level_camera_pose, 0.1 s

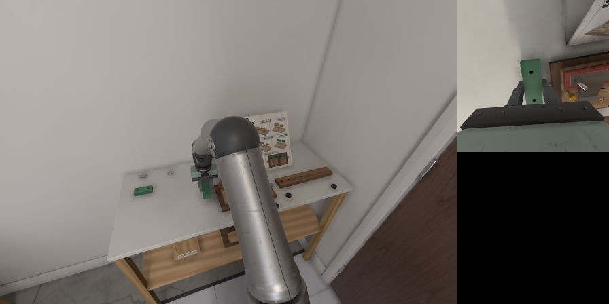R -103 630 579, 0 100 1, 98 0 21, 35. Base. Camera 677, 0 59 81, 100 0 0
R474658395500600501598500521035 B500500500

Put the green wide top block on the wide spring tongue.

R478648396500600501600500505024
